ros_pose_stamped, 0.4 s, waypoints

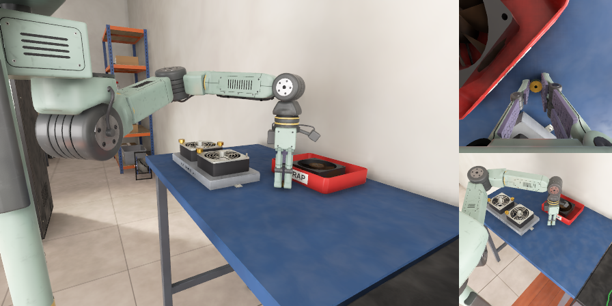R 659 -174 20, 0 -1 -100, -85 -52 0, 20. Base. Camera 95 -542 255, 68 70 -24, 72 -69 1
pose: {position: {x: 0.6591, y: -0.1737, z: 0.0203}, orientation: {x: 0.872, y: -0.489, z: 0.002, w: 0.002}}
gripper: {position: 0.0203}
base: {forward: 0.0000, left: 0.0000, turn_left: 0.000}

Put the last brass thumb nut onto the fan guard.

pose: {position: {x: 0.6591, y: -0.1737, z: 0.0333}, orientation: {x: 0.879, y: -0.477, z: 0.002, w: 0.002}}
gripper: {position: 0.0106}
base: {forward: -0.0001, left: 0.0002, turn_left: 0.000}
